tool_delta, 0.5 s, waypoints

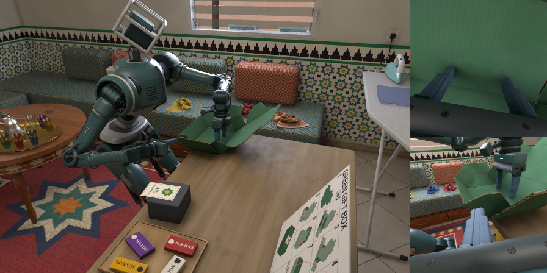R -151 661 1211, 66 12 74, 75 -18 -63, 0. L 61 706 1305, 0 100 1, 40 -1 92, 80. Base. Camera 725, -1 47 88, 100 2 0

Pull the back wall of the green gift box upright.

R539514504531513454500 L449492509500500500500 B500500500
